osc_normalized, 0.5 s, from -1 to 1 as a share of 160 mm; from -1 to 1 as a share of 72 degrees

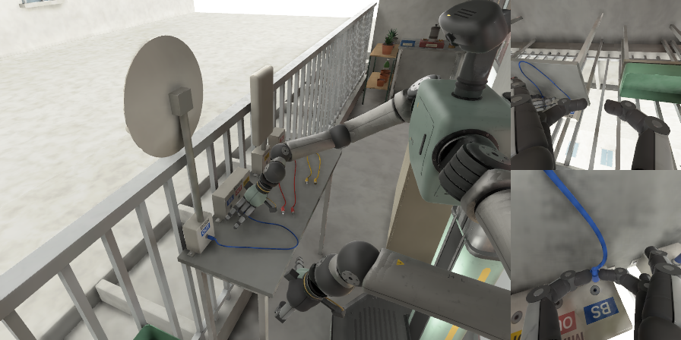R 680 -33 34, 54 11 -84, 21 94 26, 8, tips 0 -15 129, 23 79 145, 0 11 131, -23 77 145. L 443 400 169, 43 -29 -86, 34 93 -14, 22, tips 0 21 129, 23 -101 131, 0 -19 131, -23 -103 129. Base. Camera 386 882 866, 21 -81 -55, -97 -23 -3

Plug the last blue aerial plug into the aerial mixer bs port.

[0.017, -0.058, 0.051, -0.001, 0.001, 0.018, 1.00, 0.000, 0.000, 0.000, 0.000, 0.000, 0.000, 0.000, 0.000, 0.000, 0.000, 0.000, 0.000, 0.000, 0.000, 0.000, 0.000, 0.000, 0.000, 0.65, 0.000, 0.000, 0.000, 0.000, 0.000, 0.000, 0.000, 0.000, 0.000, 0.000, 0.000, 0.000, 0.000, 0.000, 0.000]
